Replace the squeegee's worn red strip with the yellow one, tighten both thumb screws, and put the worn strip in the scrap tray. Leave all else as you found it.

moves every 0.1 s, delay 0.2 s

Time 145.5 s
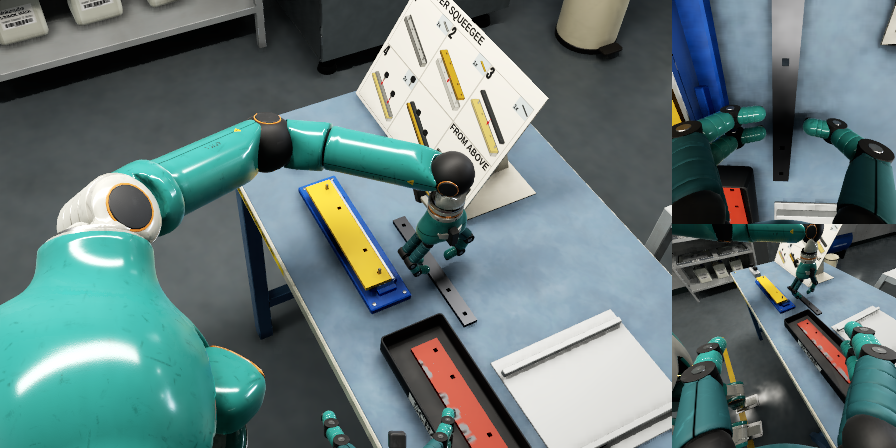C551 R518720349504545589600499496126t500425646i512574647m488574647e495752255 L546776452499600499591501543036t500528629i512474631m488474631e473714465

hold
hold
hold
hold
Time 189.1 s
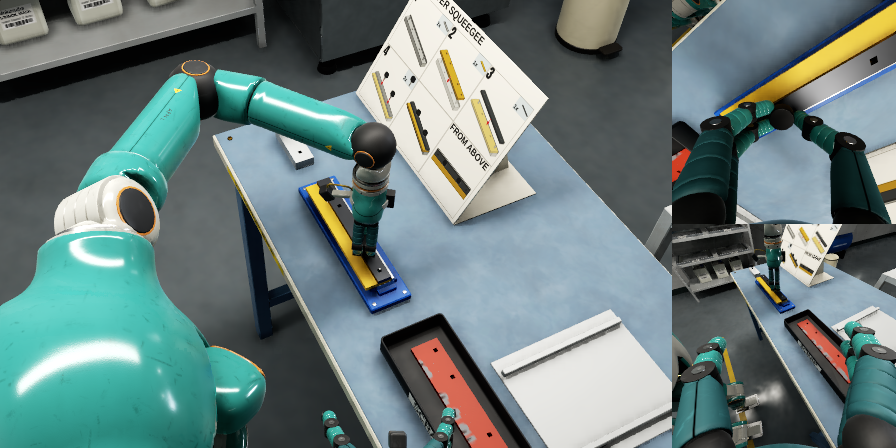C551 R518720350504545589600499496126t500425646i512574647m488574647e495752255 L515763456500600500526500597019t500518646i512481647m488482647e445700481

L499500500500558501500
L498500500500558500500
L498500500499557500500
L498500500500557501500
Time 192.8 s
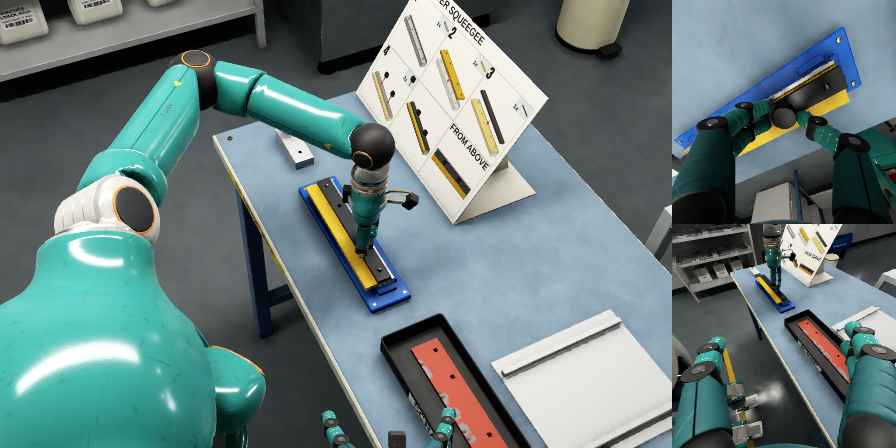C551 R518720349504545589600498496126t500425646i512574647m488574647e495752255 L515763455500600500495500400028t500523646i512478647m488478647e445695481

L500500500500446500500e501499500
L500500500500446500500
L501500500501445500500
L501500500501446500500t500500499
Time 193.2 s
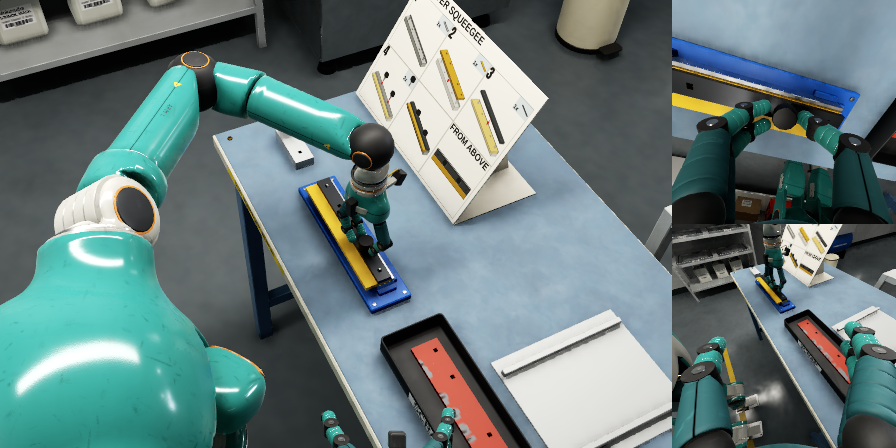C551 R518720350504545589600499496126t500425646i512574647m488574647e495752255 L515763455500600499570499429028t500523646i512478647m488478647e445696481

L501500501500446499500
L500500501500446499500
L500500500500445500500
L500501500500446500500
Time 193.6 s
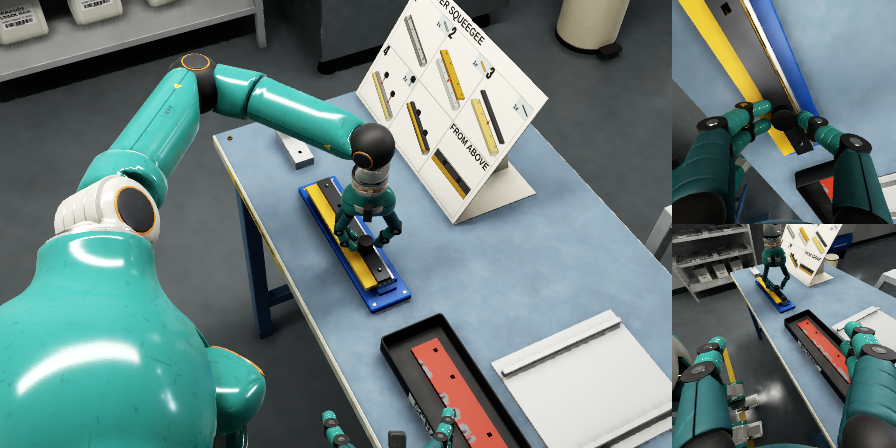C551 R518720350504545589600498496126t500425646i512574647m488574647e495752255 L515763456501600500599499514028t500523645i512478647m488478647e444697481

L500500501501446500500
L500500501501446500500
L500500500500445500500
L500500500500445500500
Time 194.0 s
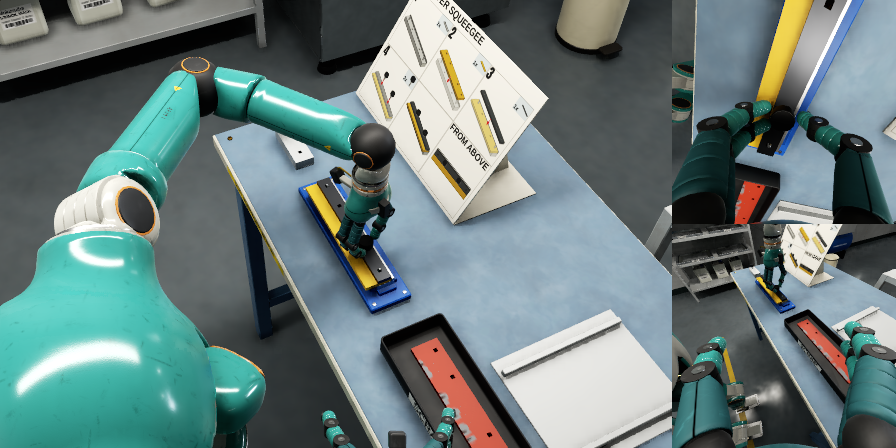C551 R518720349504545589600498496126t500425646i512574647m488574647e495752255 L515763456500600501556499583028t500523645i512478647m488478647e445699481

L500500500500445499500
L499500500501446499500
L499500500501446500500
L500500500500445500500e500500500
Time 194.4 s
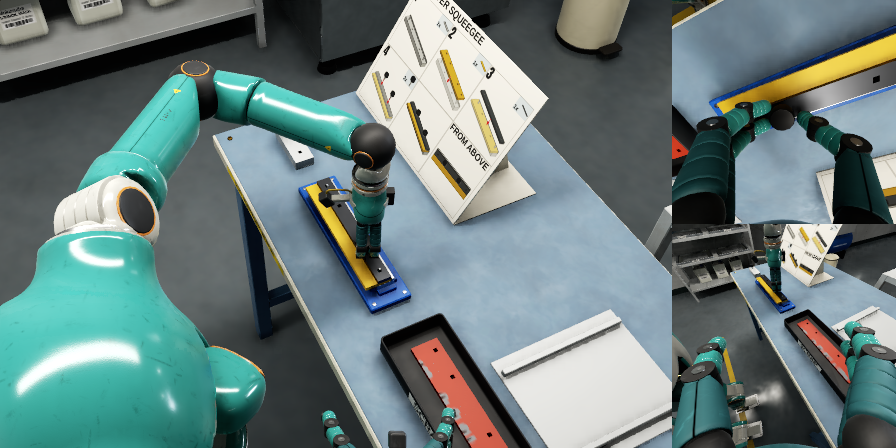C551 R518720350504545589600498496126t500425646i512574647m488574647e495752255 L515763456500600501477500597028t500523645i512478647m488478647e444701481

L500500500500450500500
L500500501500469500500
L500500500500489500500
L500500500
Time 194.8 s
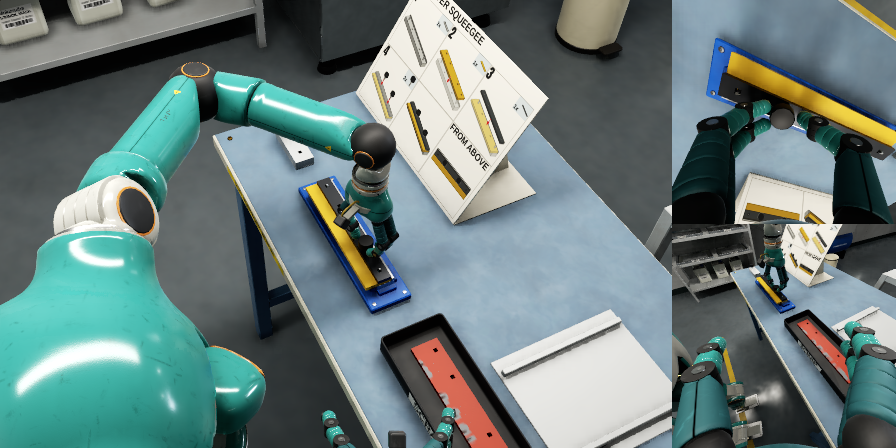C551 R518720349504545589600498496126t500425646i512574647m488574647e495752255 L515763456499600500421499561028t500523645i512478647m488478647e444701481

hold
Lt500497501i500505500m500505500
L500500500500501500500t500496501
L500500500500502500500t500496500i500506500m500505500
L499500500500504500500t500494500i500501500m500505500
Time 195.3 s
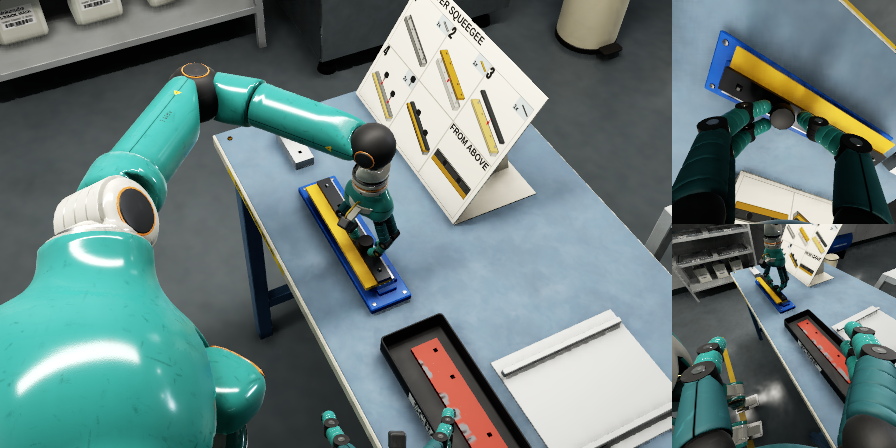C551 R518720349504545589600499496126t500425646i512574647m488574647e495752255 L515763456499600500420499560025t500522646i512480647m488480647e444701481

L499500500500505500500t500498499i500502499m500501499
L500500501500509500500t500490496i500509497m500507497
L500500500500517500500t500483492i500516494m500513494
L500500500500533500500t500482492i500517494m500514495
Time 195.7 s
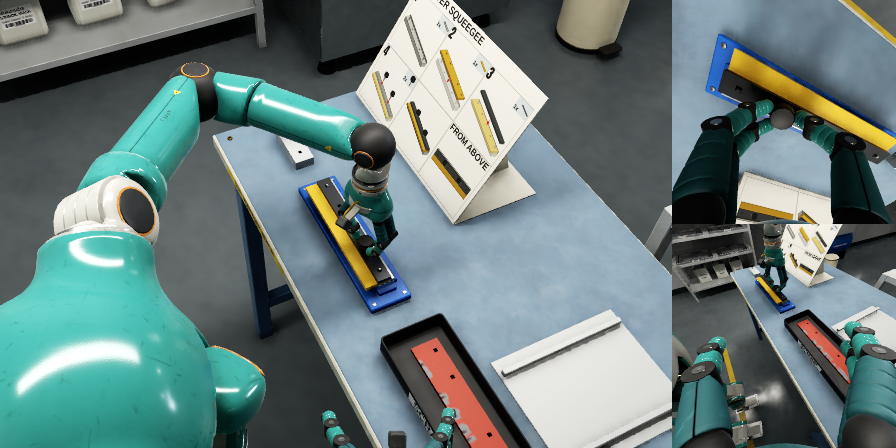C551 R518720350504545589600498496126t500425646i512574647m488574647e495752255 L515763456500600500424500565021t500519646i512480647m488482647e444701481

L500500500500549500500
L500500500500556501500t500481491i500518493m500515494
L500500500500558501500t500479490i500520492m500517493
L500500500499558501500t500476489i500522491m500519493
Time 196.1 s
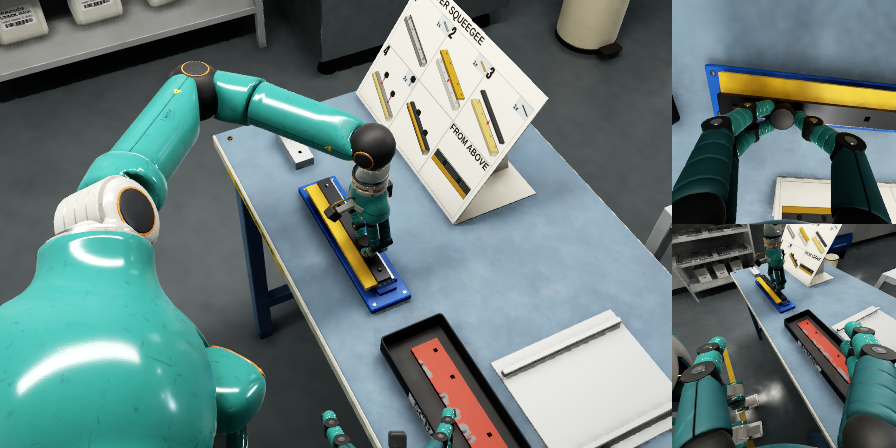C551 R518720350504545589600499496126t500425646i512574647m488574647e495752255 L515763456500600500461500592018t500517645i512482647m488483646e444700481

L499499500500557501500
L499499500500557500500m500518493
L498500500500558500500
L498500500500558501500
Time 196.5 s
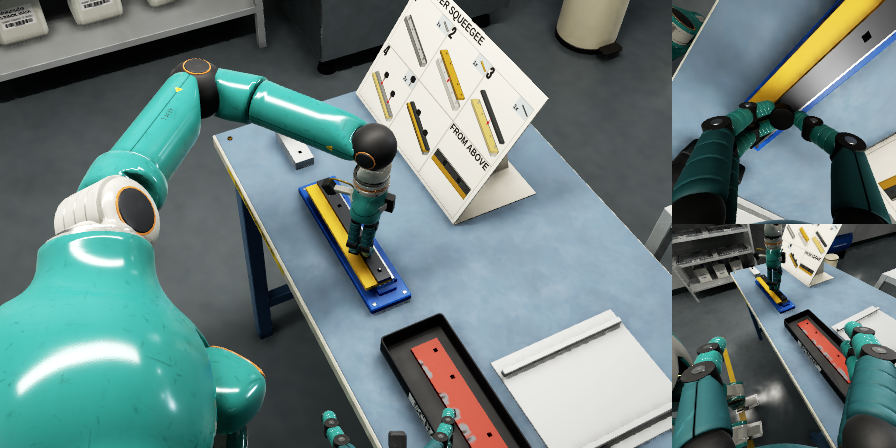C551 R518720349504545589600499496126t500425646i512574647m488574647e495752255 L516763456500600500556500583017t500517645i512482647m488484646e445699481

L498500501500558501500
L498500501500558501500
L498500501500557500500
L498500501500557501500
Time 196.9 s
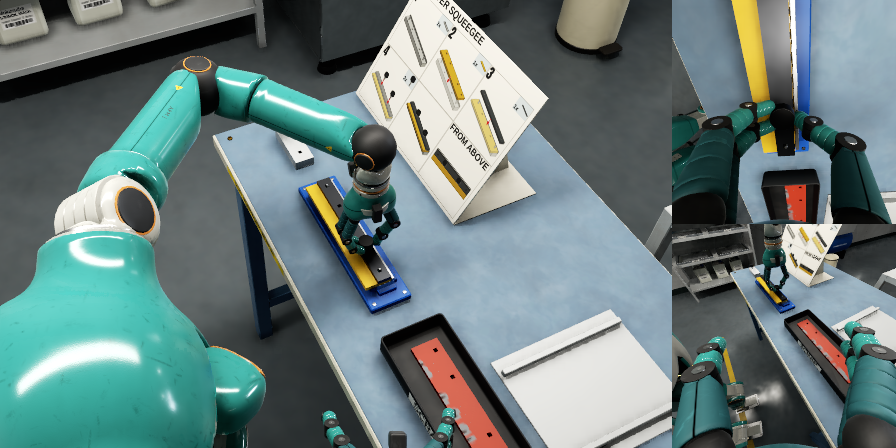C551 R518720349504545589600499496126t500425646i512574647m488574647e495752255 L516764455500600500598500520017t500518645i512482647m488484646e445698481

L498500502500557501500
L498500502500558501500
L498500502500558500500
L499500502500558500500
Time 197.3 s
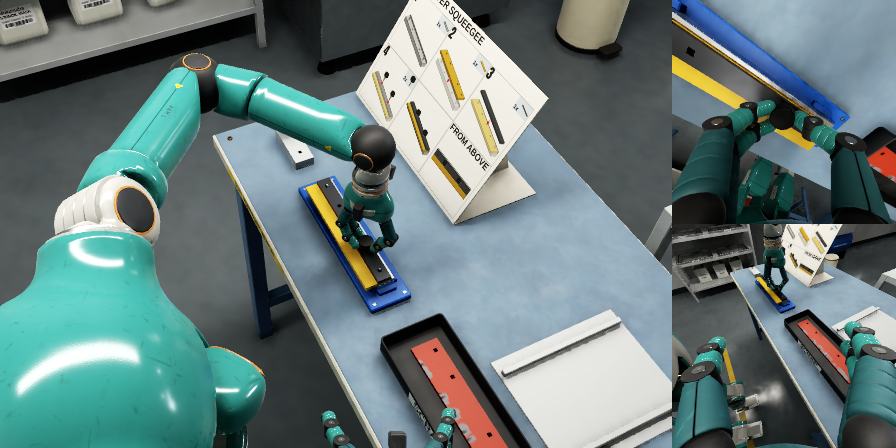C551 R518720349504545589600499496126t500425646i512574647m488574647e495752255 L515764455500600500578500438017t500518645i512483647m488485646e445697481

L499500502500557501500
L499500502500558501500
L499500502500556500500
L499500502500542500500
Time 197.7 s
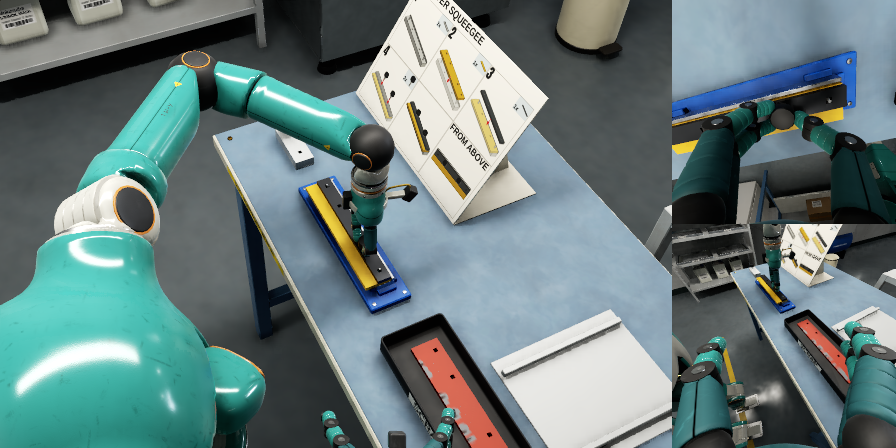C551 R518720349504545589600498496126t500425646i512574647m488574647e495752255 L515764455500600500492500400017t500518645i512482647m488485646e445695481

L500500502500528500500
L501500499500487500500t500476488m500514494
hold
hold
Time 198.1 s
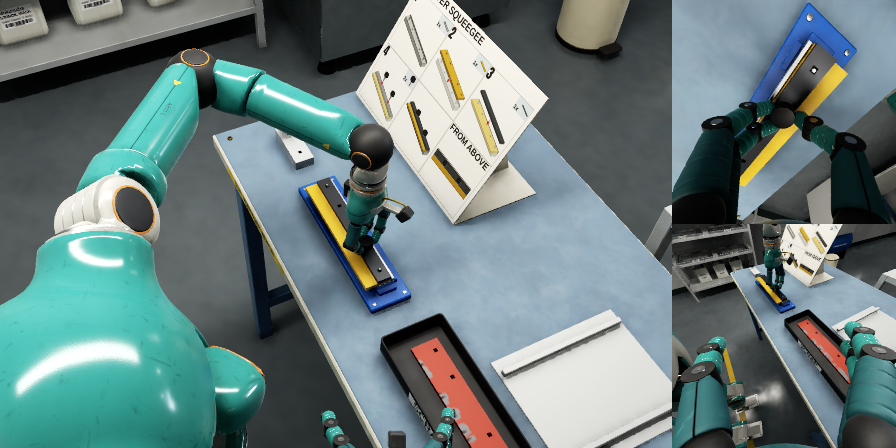C551 R518720350504545589600498496126t500425646i512574647m488574647e495752255 L514764455500600500445500416016t500518645i512482647m488487645e445695481

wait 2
Lt500487495i500512496m500507497
Lt500501500i500501500m500501500
Lt500502500i500499500m500499500
Lt500502500i500498500m500498500
Lt500503500i500497500m500496500
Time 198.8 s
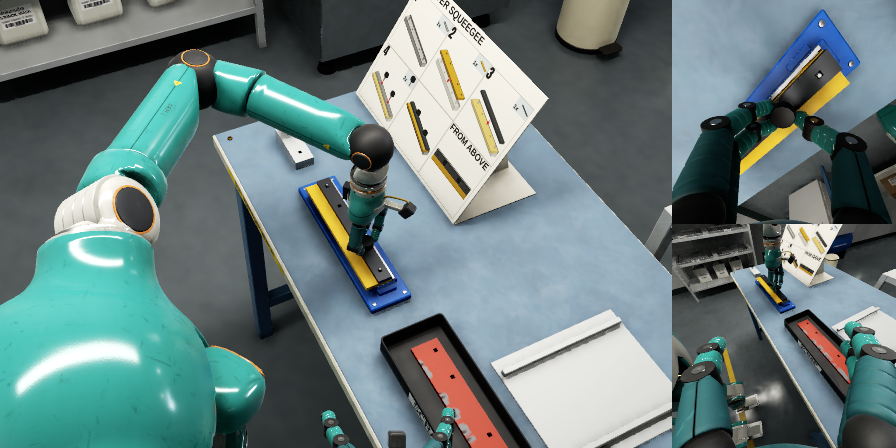C551 R518720350504545589600498496126t500425646i512574647m488574647e495752255 L514764455500600500459500409020t500520645i512480647m488485646e445695481

Lt500507500i500493500m500490500
Lt500511500i500490500m500484500
Lt500508500i500493499m500487500
Lm500494500
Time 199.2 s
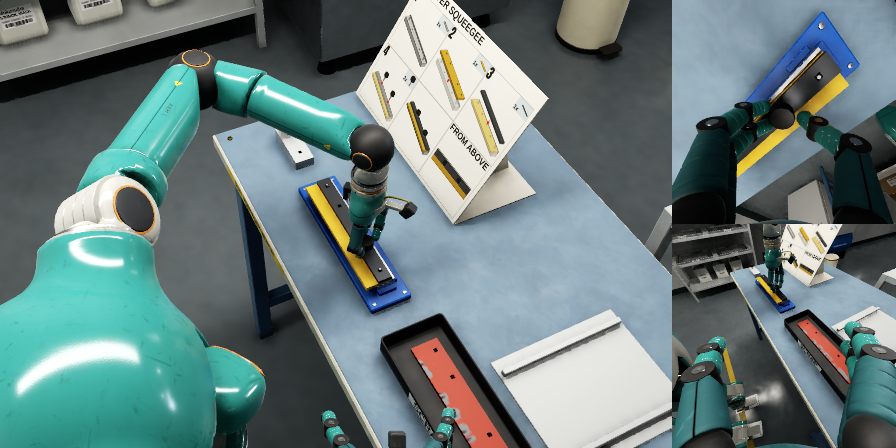C551 R518720349504545589600499496126t500425646i512574647m488574647e495752255 L515764455500600500460500409035t500527645i512474647m488476646e445695481

Li500499500
L500499501
L500497501
L500492500
L500487499
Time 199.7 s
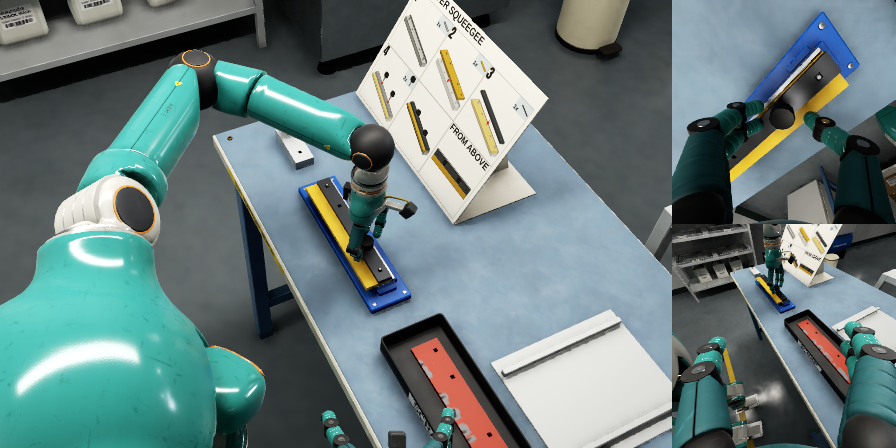C551 R518720349504545589600498496126t500425646i512574647m488574647e495752255 L515763455500600500460500408044t500531645i512470647m488470646e445695481

L500481500
L500475500
L496479510500492500500
L487490528500477500500
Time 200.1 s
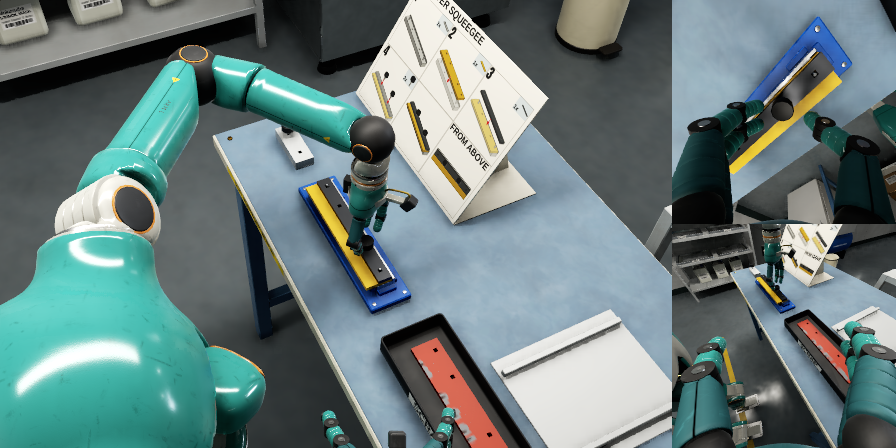C551 R518720349504545589600498496126t500425646i512574647m488574647e495752255 L514756455500600500460500408044t500531645i512470647m488470646e444691482

L481498542500466500500
L479500547500461500500
L478500547500460500500
L478500547501460500500
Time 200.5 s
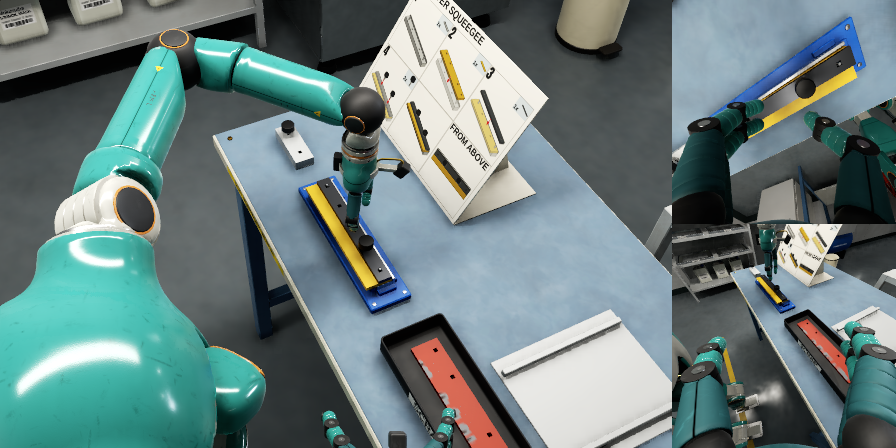C551 R518720350504545589600498496126t500425646i512574647m488574647e495752255 L508752468500600499497499400044t500531645i512470647m488470646e434683483

L478500548501460500500
L478500548501460500500
L478500548501461500500
L478500548501461500500
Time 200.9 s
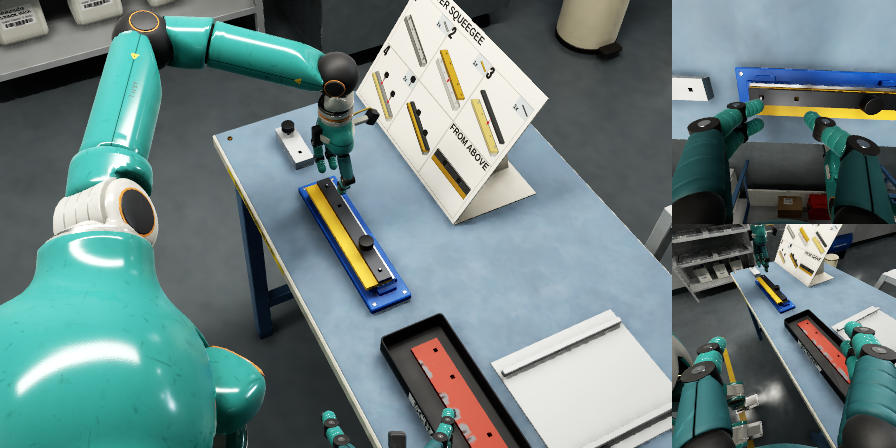C551 R518720349504545589600499496126t500425646i512574647m488574647e495752255 L498752490500600500556500417044t500531645i512470647m488470646e425675482

L478499548501460500500
L478499549501460500500
L478500548501460500500
L479501547501461500500
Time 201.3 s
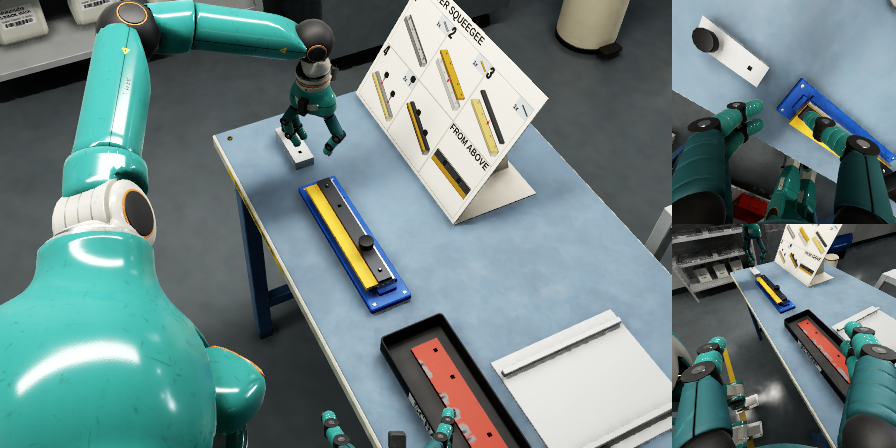C551 R518720349504545589600499496126t500425646i512574647m488574647e495752255 L490752508500600500590500457044t500531645i512470647m488470646e423673482

L481505543501464500500
L484511534501469500500
L490515522501476500500
L495516511501483500500
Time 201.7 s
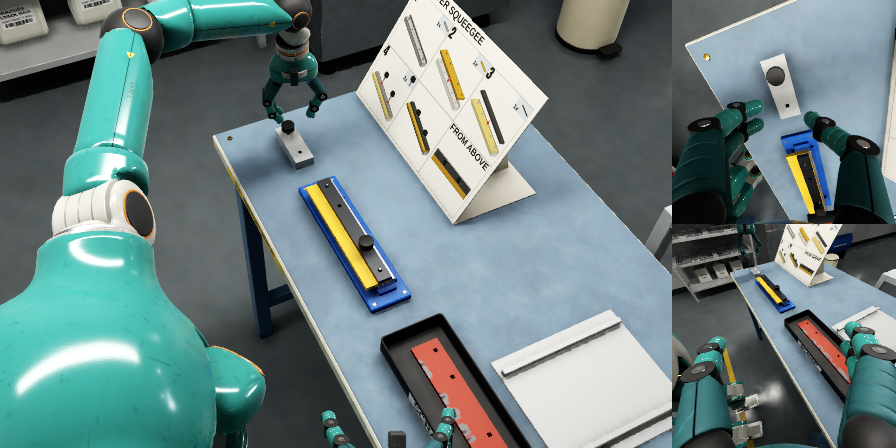C551 R518720349504545589600498496126t500425646i512574647m488574647e495752255 L479754531500600500598500522044t500531645i512470647m488470646e425679483

L499512504501491500500
L500506502501496500500
hold
hold
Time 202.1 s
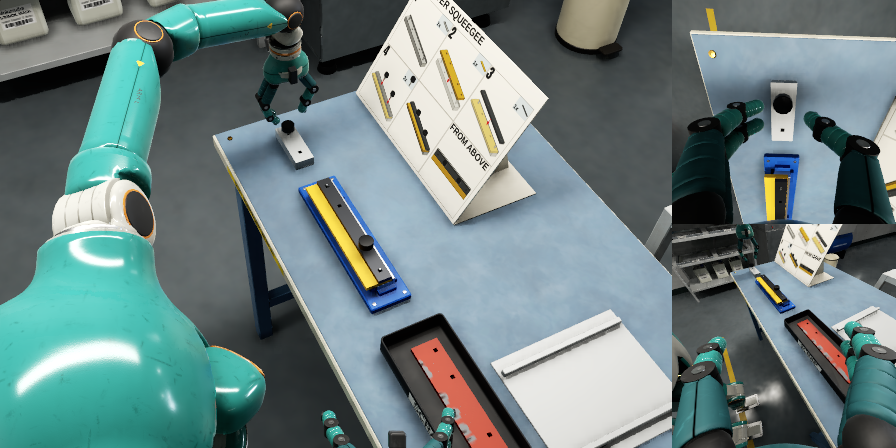C551 R518720350504545589600498496126t500425646i512574647m488574647e495752255 L477760535500600500590500543044t500531645i512470647m488470646e427683483

hold
L500504500
L500509500
L500513501
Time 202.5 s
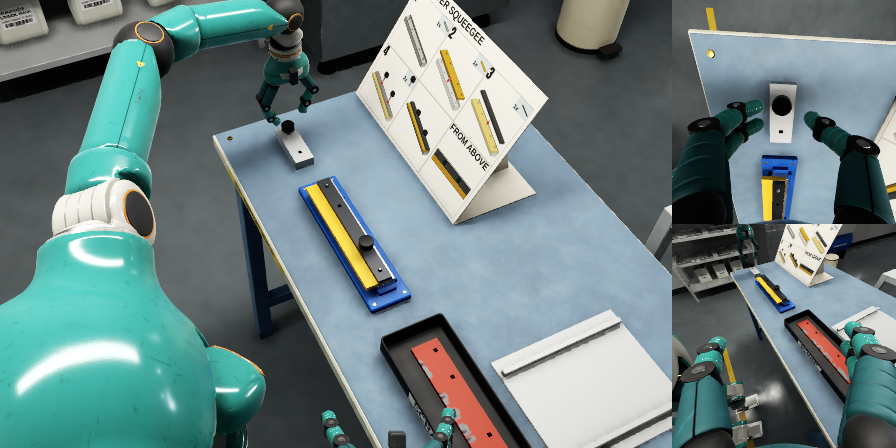C551 R518720349504545589600498496126t500425646i512574647m488574647e495752255 L477760535500600500590500543044t500531645i512470647m488470646e427683483

L500514501
L500513501
L500511500
L500507500
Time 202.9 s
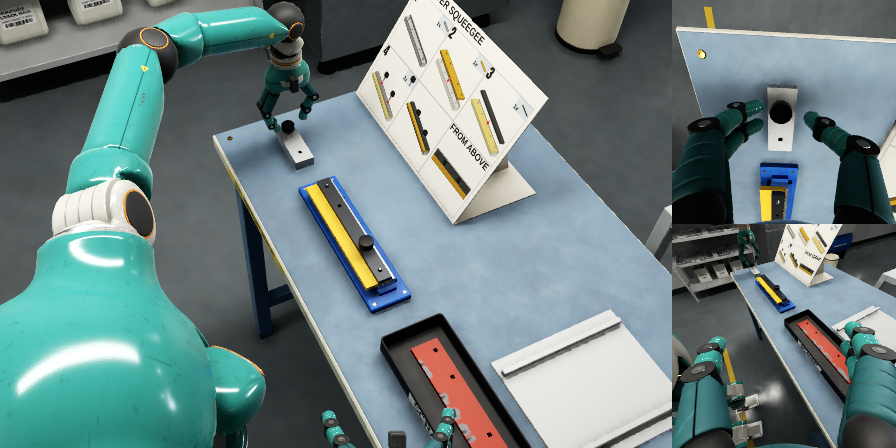C551 R518720350504545589600499496126t500425646i512574647m488574647e495752255 L477766536500600500590500543044t500531645i512470647m488470646e427686483

L500505500
hold
hold
hold
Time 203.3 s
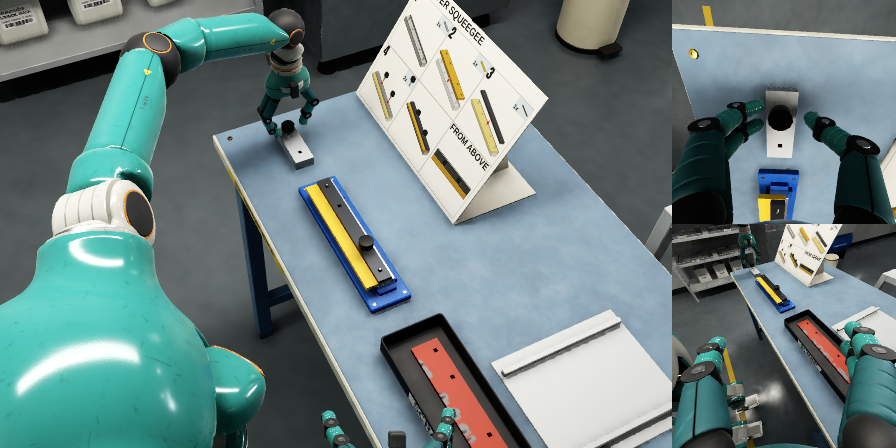C551 R518720349504545589600498496126t500425646i512574647m488574647e495752255 L477769536500600500590500543044t500531645i512470647m488470646e428688483

Lt500495500i500505500m500504500
hold
Lt500495500i500505500m500504500
Lt500495500i500505500m500504500
Lt500495500i500505500m500504500
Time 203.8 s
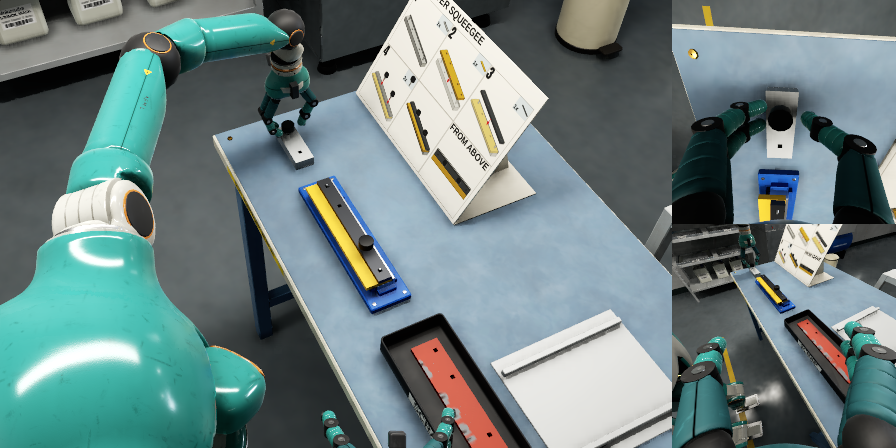C551 R518720349504545589600498496126t500425646i512574647m488574647e495752255 L477769536500600500590500543035t500526645i512475647m488473646e428688483

Lt500495500i500505500m500504500
Lt500495500i500505500m500504500
Lt500495500i500505500m500504500
Lt500495500i500505500m500504500
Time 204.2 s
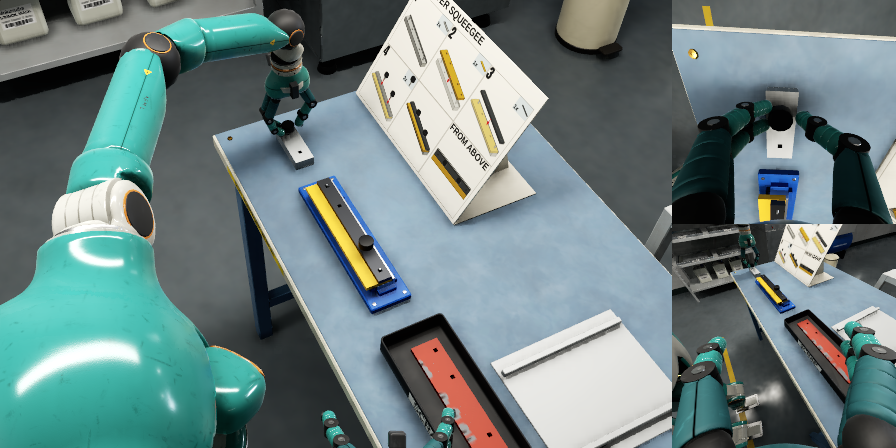C551 R518720349504545589600498496126t500425646i512574647m488574647e495752255 L477769536500600500590500543024t500520645i512480647m488478646e428688483

Lt500501500i500501500m500504500
Lt500494498i500506498m500504499
Lt500486494i500511496m500509497
Lt500479491i500515494m500513495
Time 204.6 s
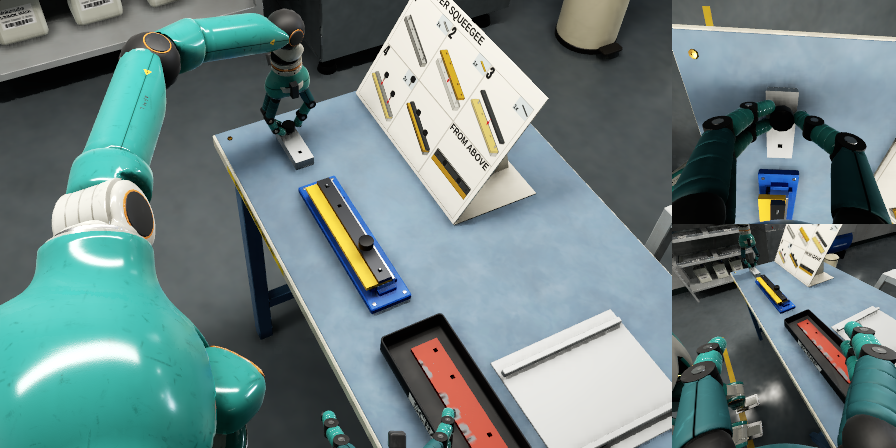C551 R518720349504545589600498496126t500425646i512574647m488574647e495752255 L477769536500600500590500543021t500519646i512483647m488480647e428688483

Lt500481491
Lt500482492i500515494m500514495
hold
Lm500515495
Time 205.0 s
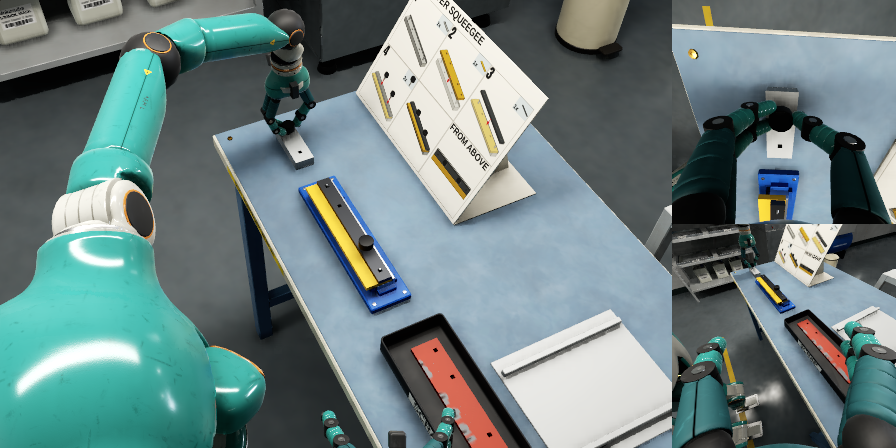C551 R518720349504545589600498496126t500425646i512574647m488574647e495752255 L477769536500600500590500543017t500516645i512484646m488480646e428688483

L500499500500505501500
L500496500500512501500
L500493500499516500500
L499491500499518500500
L499490500500518500500
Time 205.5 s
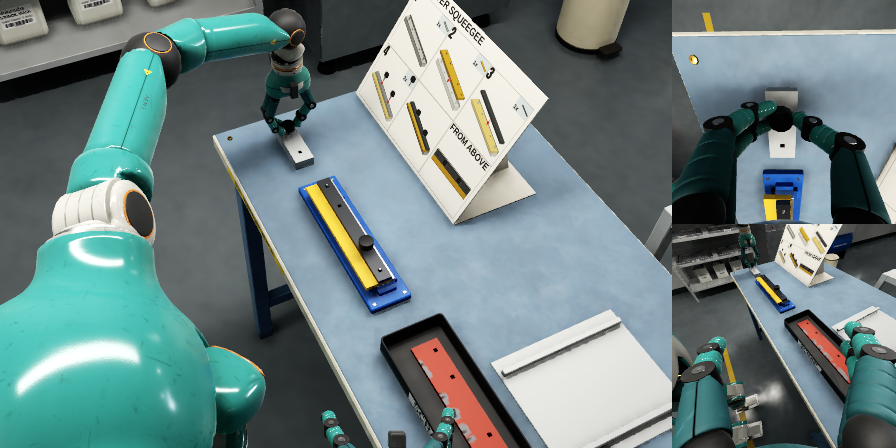C551 R518720350504545589600499496126t500425646i512574647m488574647e495752255 L478768536499600501594500535017t500516645i512484646m488480646e428688483

L500488500500518500500
L501481499500505500500
L502472498500482500500
L504471491500465500500
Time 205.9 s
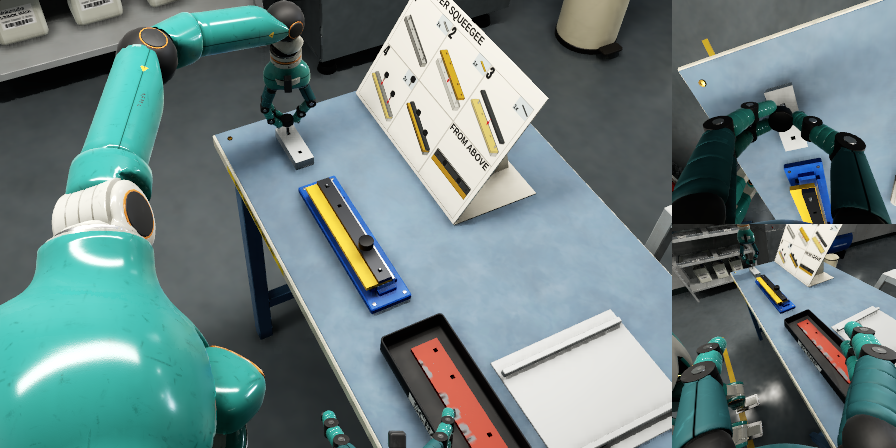C551 R518720350504545589600498496126t500425646i512574647m488574647e495752255 L477762536500600500600500507017t500516645i512484646m488480646e427684483

L509478479500458500500
L514487470501456500500
L516494466501457500500
L516499465500457499500
